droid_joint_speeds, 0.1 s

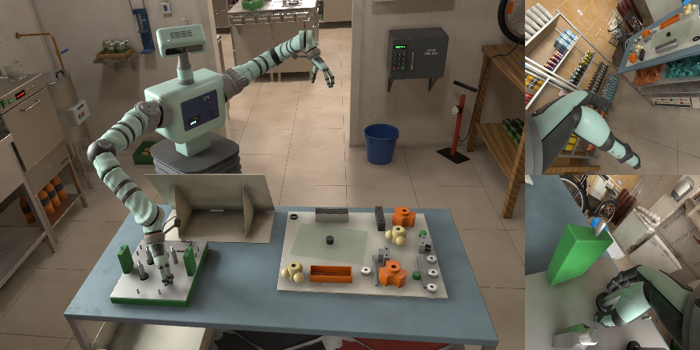R joints 69 79 -93 75 -124 39 -125, 552 -532 43, 2 3 -100, 85 -52 0, 41, tips 13 12 105, 20 66 106, 5 66 105. L joints -30 92 61 111 123 -95 46, 360 471 330, 0 0 -100, -100 0 0, 81, tips 13 10 103, 18 -89 104, 3 -89 105. Torso joints 301. Base. Camera 1523 -937 1003, -64 56 -53, 69 72 -9

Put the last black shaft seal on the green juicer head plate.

[0.24, 0.21, 0.02, 0.21, 0.11, 0.26, -0.25, 0.50, 0.000, 0.000, 0.000, 0.000, 0.000, 0.000, 0.000, 0.000, 0.000, 0.00, -0.01, 0.01, 0.00, 0.00, -0.01, 0.00, 0.00, 0.000, 0.000, 0.000, 0.000, 0.000, 0.000, 0.000, 0.000, 0.000, 0.000, 0.000, 0.000, 0.00]
